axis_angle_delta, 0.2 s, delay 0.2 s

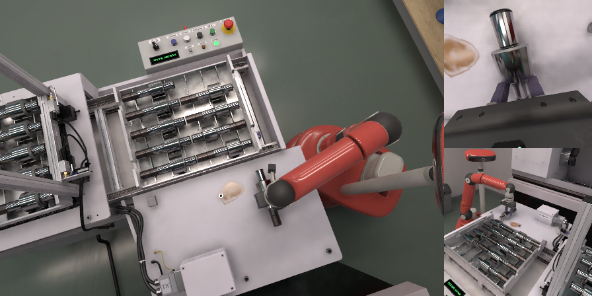R 280 389 773, 0 0 -100, -70 -71 0, 36. Camera 401 509 1765, 10 -20 -97, -89 -46 0

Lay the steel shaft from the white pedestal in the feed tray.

position: 0.2 -0.2 -0.4; rotation: 0.35 -0.94 0.00 0.4; gripper: 3.6
